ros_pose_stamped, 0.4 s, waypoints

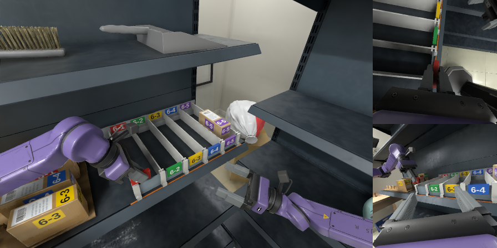R 473 -119 967, 40 90 15, 91 -41 0, 94. L 463 133 994, 25 -43 -87, -85 -52 1, 15. Base. Head 0 34. Camera 139 0 1398, 82 0 -57, 0 -100 0
right_pose: {position: {x: 0.4728, y: -0.1188, z: 0.9665}, orientation: {x: -0.546, y: -0.355, z: -0.638, w: 0.411}}
right_gripper: {position: 0.0936}
left_pose: {position: {x: 0.4627, y: 0.1334, z: 0.9941}, orientation: {x: 0.843, y: -0.472, z: 0.223, w: 0.130}}
left_gripper: {position: 0.0149}
base: {forward: 0.0000, left: 0.0000, turn_left: 0.000}
head: {pan: 0.001, tilt: 0.602}

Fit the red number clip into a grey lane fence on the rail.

right_pose: {position: {x: 0.4724, y: -0.1187, z: 0.9671}, orientation: {x: -0.546, y: -0.356, z: -0.638, w: 0.411}}
right_gripper: {position: 0.0940}
left_pose: {position: {x: 0.4831, y: 0.1167, z: 0.9869}, orientation: {x: 0.852, y: -0.454, z: 0.230, w: 0.123}}
left_gripper: {position: 0.0102}
